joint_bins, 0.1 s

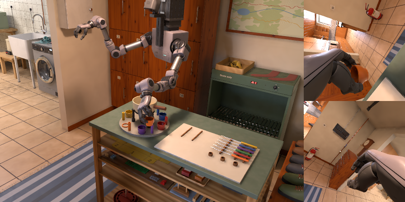R joints 60 26 100 28 -95 0, 644 -406 501, 46 -2 -89, 89 9 45, 30, tips 15 25 125, 22 69 125, 5 70 125, -11 40 66, -27 38 59. L joints 45 25 57 -15 -67 -8, 628 624 186, -18 57 -80, -96 -27 2, 50, tips 15 -13 125, 23 -78 125, 5 -78 125, -12 -43 55, -28 -40 51. Torso joints 731. Base. Camera 1432 1767 931, -53 -74 -41, -82 57 3

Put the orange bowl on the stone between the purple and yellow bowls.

128 128 128 128 128 128 79 128 128 128 128 128 128 128 128 128 128 128 128 128 128 128 130 118 128 116 123 132 94 128 128 128 128 128 128 128 128 128 128 128 128 128 128 128 128 128 128 128
